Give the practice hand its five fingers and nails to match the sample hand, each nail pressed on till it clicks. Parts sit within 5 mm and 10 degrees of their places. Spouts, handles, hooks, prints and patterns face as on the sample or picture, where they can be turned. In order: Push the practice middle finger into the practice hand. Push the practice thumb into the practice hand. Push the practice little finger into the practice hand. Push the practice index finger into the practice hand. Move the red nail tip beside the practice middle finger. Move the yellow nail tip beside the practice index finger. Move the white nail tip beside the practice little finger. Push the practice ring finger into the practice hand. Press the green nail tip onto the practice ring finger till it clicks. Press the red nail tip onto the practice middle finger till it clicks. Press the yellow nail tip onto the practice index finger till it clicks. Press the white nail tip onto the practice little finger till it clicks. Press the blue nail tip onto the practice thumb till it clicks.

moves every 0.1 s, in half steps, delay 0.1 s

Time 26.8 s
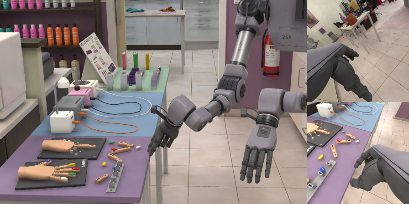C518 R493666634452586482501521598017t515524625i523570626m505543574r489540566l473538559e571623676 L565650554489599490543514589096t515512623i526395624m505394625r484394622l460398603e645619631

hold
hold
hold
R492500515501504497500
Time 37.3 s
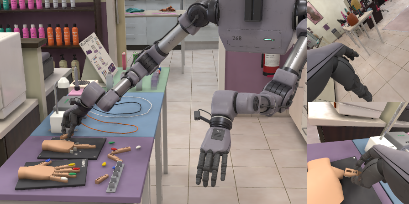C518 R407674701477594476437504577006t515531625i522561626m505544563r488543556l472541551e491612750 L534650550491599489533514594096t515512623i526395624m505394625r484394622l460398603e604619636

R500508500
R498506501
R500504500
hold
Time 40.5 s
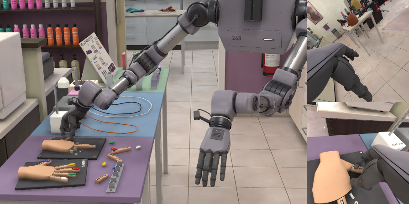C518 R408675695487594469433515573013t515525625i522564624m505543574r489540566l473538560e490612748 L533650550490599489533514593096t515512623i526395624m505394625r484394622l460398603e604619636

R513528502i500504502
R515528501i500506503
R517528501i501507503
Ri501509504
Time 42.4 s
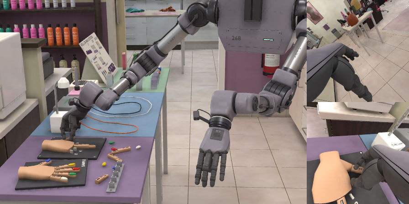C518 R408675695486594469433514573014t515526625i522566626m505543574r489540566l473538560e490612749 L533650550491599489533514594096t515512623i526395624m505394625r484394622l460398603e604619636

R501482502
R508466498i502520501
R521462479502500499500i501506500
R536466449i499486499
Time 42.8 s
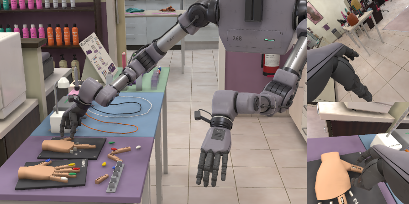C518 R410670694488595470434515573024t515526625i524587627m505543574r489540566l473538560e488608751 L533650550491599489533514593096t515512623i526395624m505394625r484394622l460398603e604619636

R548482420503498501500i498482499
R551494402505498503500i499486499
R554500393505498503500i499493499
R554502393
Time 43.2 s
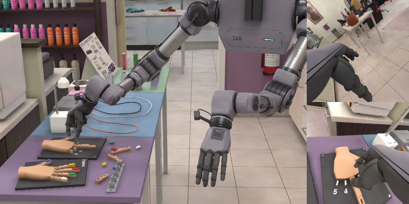C518 R420666676487595472433513573015t514525625i522569626m505543574r489540566l473538560e497623732 L534650550491599489533514594096t515512623i526395624m505394625r484394622l460398603e604619636

R553502391503498503500
R553502395505498503500
R556502392505498503500
R552502393505498503500
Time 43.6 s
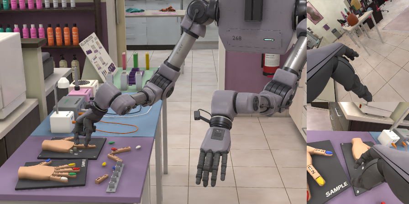C518 R432666653486596475431509572014t515526625i522567626m505543574r489540566l473538560e510631706 L534650550491599489533514594096t515512623i526395624m505394625r484394622l460398603e604619636

R552502393505498503500
R553502395503498503500
R555502394503498503500
R551504402503498503500
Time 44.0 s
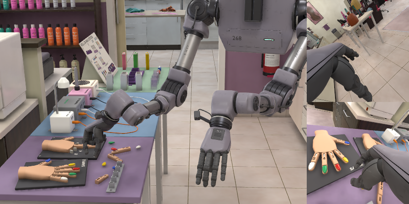C518 R443666629485596478430505571014t515526625i522567626m505543574r489540566l473538560e520628683 L534650550491599489533514594096t515512623i526395624m505394625r484394622l460398603e604619636

R541516418503498501500
R531530438503498501500
R517538467
R506538487
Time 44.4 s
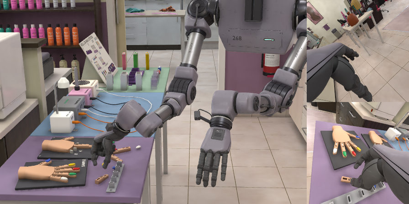C518 R451671613484597480429502571014t515526625i522567626m505543574r489540566l473538560e525622671 L534650550491599489533514593096t515512623i526395624m505394625r484394622l460398603e604619636

R502524499
hold
hold
hold
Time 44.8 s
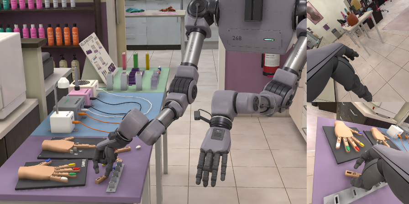C518 R452675612484597480429503571014t515526625i522567626m505543574r489540566l473538560e525622670 L534650550491599489533514594096t515512623i526395624m505394625r484394622l460398603e604619636

R498490501
R498480501
R500476500
R500480500
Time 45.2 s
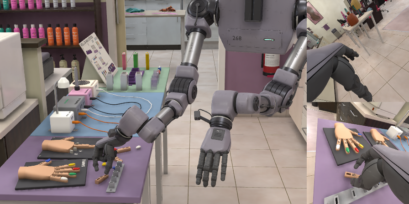C518 R452671612484597480429503571014t515526625i522567626m505543574r489540566l473538560e525622671 L534650550491599489533514594096t515512623i526395624m505394625r484394622l460398603e604619636

R500488500
R500496500
hold
hold
B501496500
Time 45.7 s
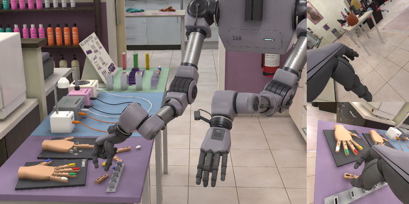C518 R452670612484597480429503571014t515526625i522567626m505543574r489540566l473538560e525622671 L534650550491599489533514594096t515512623i526395624m505394625r484394622l460398603e604619636

B505485500
B510474501
B512469501
B509477500
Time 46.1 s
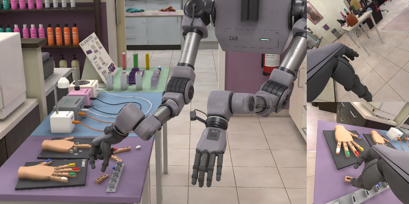C518 R444670613483597480429503570014t515526625i522567626m505543574r489540566l473538560e515622672 L526650551491599489533514594096t515512623i526395624m505394625r484394622l460398603e594619637

hold
hold
hold
hold
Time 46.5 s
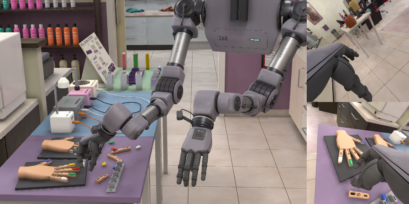C518 R440670613484597480429503570014t515526625i522567626m505543574r489540566l473538560e513622672 L522650551491599489533513594096t515512623i526395624m505394625r484394622l460398603e592619637

hold
hold
hold
R500500500502488499500
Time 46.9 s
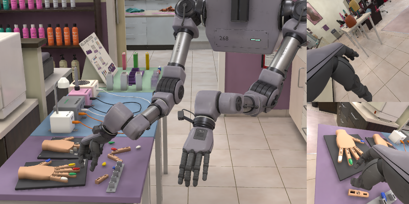C518 R440670613484597480429503570014t515526625i522567626m505543574r489540566l473538560e513622672 L522650551491599489533514594096t515512623i526395624m505394625r484394622l460398603e592619637

R501500502504472499500
R504500505506452498500
R505500503506436498500
R505500503506426500500
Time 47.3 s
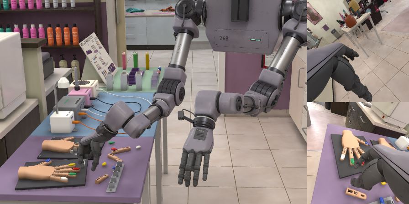C518 R440670613490597479413502549014t515526625i522567626m505543574r489540566l473538560e514627679 L522650551491599489533514594096t515512623i526395624m505394625r484394622l460398603e592619637

R503500503509422501500
R505500503509422501500
R504500501507422502500
R506500500508422504500
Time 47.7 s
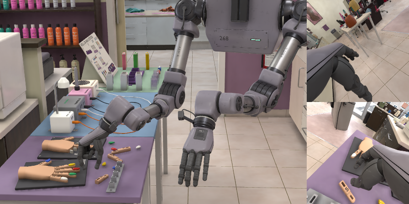C518 R442670614501599483400500493014t515526625i522567626m505543574r489540566l473538560e513633691 L522650551491599489533513594096t515512623i526395624m505394625r484394622l460398603e592619637

R506500500508420506500
R506500500506420506500
R506500500504420505500
R508500499504422505500
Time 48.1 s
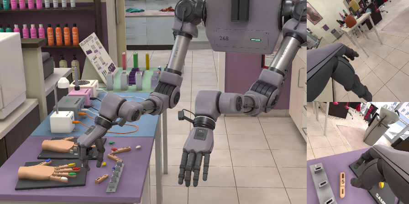C518 R443670614504599491422497437014t515526625i522567626m505543574r489540566l473538560e507633700 L522650551491599489533514594096t515512623i526395624m505394625r484394622l460398603e592619637

R508500499502420508500
R508500499501422508500
R508498499501420508500
R508500499500420506500
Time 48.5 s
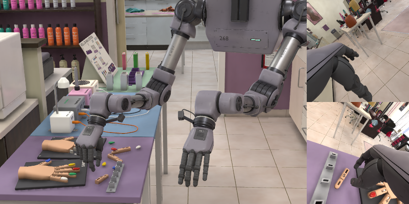C518 R445670614502600495471495404014t515526625i522567626m505543574r489540566l473538560e497630704 L522650551491599489533514594096t515512623i526395624m505394625r484394622l460398603e592619637

R508500499498420507500
R509500501495422506500
R511502501495422506500
R509504501497430505500
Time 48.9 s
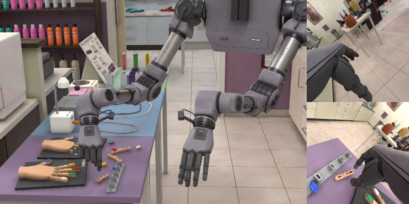C518 R447670614499600493531493405014t515526625i522567626m505543574r489540566l473538560e488624700 L522650551491599489533514594096t515512623i526395624m505394625r484394622l460398603e592619637

R506508500497440503500
R504520501496458501500
R504526501498474501500
R503518501500488500500
